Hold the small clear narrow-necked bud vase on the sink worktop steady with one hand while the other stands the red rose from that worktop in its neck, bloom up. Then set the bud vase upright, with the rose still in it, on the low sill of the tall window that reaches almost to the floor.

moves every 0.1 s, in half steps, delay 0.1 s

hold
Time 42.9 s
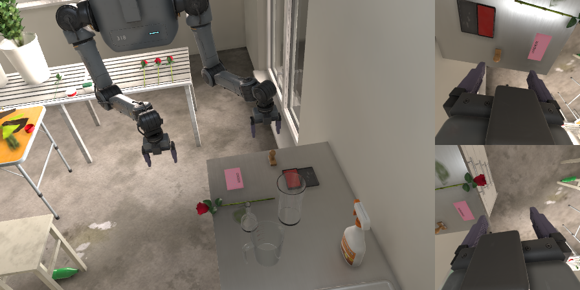C544 R424746482500600500401500490094e367708550 L531750517500600500401500490094e479716588

hold
Re496498491
hold
Re495494485
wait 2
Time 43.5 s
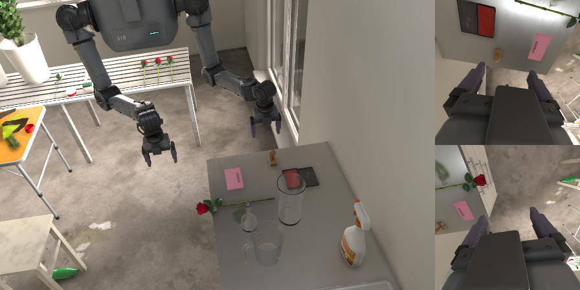C544 R424746482500600500401500490094e366707547 L531750517500600500401500490094e479716588

hold
B501500501
B505498507
B512495517
B520491529
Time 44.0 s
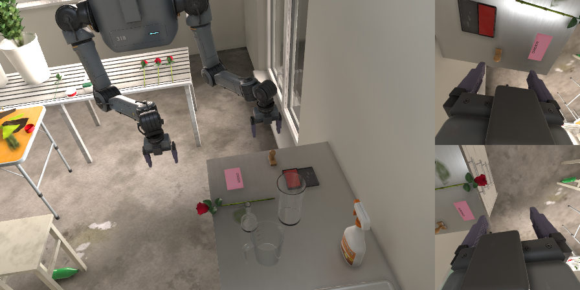C544 R426746481500600500401500488094e366707546 L531750517500600500401500488094e479716588

B528489539
B535486549
B541484558
B546483565
B550482570
